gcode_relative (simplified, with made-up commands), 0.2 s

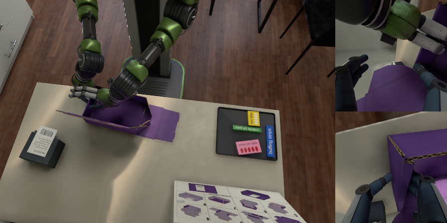R 460 -178 35, 35 11 -93, 9 98 15, 5, tips 0 -4 144, 12 18 145, -12 18 144. L 504 -163 158, 6 -94 -34, 4 35 -94, 100, tips 0 59 145, 12 -58 146, -12 -58 146. Base. Camera 879 193 1034, -39 -3 -92, -12 99 2

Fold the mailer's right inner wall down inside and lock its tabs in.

T1 G91 G1 X0.0 Y0.0 Z0.0 A0.0 B0.0 C0.0 S0.0
T2 G91 G1 X-4.1 Y-11.8 Z1.6 A0.7 B-2.4 C-4.8 S99.8
